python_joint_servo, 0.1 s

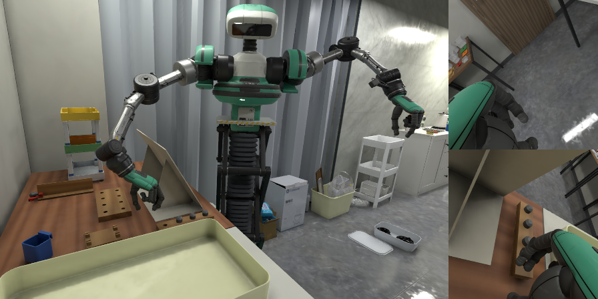R joints 64 47 -100 46 -44 69 58, 450 -360 81, 3 -1 -100, -20 98 -2, 36, tips 15 21 124, 24 72 125, 7 72 125, -10 40 66, -21 39 60. L joints 37 123 -59 119 79 -32 43, 341 534 345, 0 -1 -100, -91 -40 0, 11, tips 15 -28 124, 16 -65 125, 6 -43 74, -10 -41 66, -21 -39 60. Torso joints 414. Base. Camera 1199 -126 479, -97 2 -25, 1 100 4
right.servo_j([1.115, 0.827, -1.747, 0.800, -0.767, 1.213, 1.007])
right.gripper.move(0.036)
right.move_thumb(0.015, 0.021, 0.124)
right.move_index(0.024, 0.072, 0.125)
right.move_middle(0.007, 0.072, 0.125)
right.move_ring(-0.010, 0.040, 0.066)
right.move_little(-0.021, 0.039, 0.060)
left.servo_j([0.645, 2.148, -1.028, 2.082, 1.386, -0.555, 0.755])
left.gripper.move(0.011)
left.move_thumb(0.015, -0.028, 0.124)
left.move_index(0.016, -0.065, 0.125)
left.move_middle(0.006, -0.043, 0.074)
left.move_ring(-0.010, -0.041, 0.066)
left.move_little(-0.021, -0.039, 0.060)
torso.move(0.414)
base.move(0.000, 0.000, 0.000)

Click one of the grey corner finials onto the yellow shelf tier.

right.servo_j([1.138, 0.743, -1.774, 0.865, -0.835, 1.226, 1.015])
right.move_index(0.023, 0.073, 0.125)
right.move_ring(-0.010, 0.040, 0.065)
left.servo_j([0.645, 2.147, -1.028, 2.082, 1.386, -0.554, 0.754])
left.gripper.move(0.012)
left.move_index(0.015, -0.065, 0.125)
left.move_middle(0.006, -0.044, 0.074)
